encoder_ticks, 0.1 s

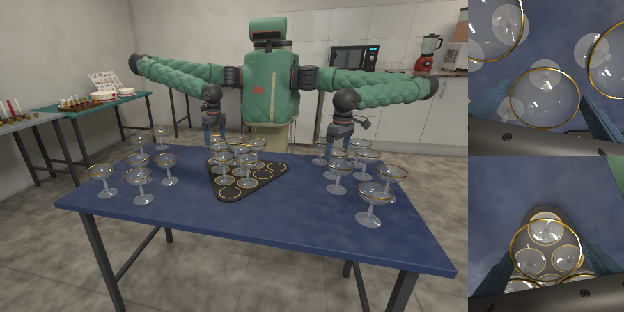R joints 108 45 -111 123 -84 77 6, 636 -144 835, 0 0 -100, -93 37 0, 91. L joints 87 69 -87 119 -91 90 -78, 654 379 827, 0 0 -100, 79 -61 0, 102. Torso joints 496. Base. Camera 1589 241 1220, -87 -27 -42, -28 96 -3
3280,2563,785,3442,1097,2921,2116,91,3040,2837,1056,3406,1010,3076,1162,102,496,0,0,2048

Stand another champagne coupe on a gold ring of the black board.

3278,2563,785,3442,1096,2921,2115,102,3039,2839,1056,3408,1006,3072,1162,87,496,0,0,2048
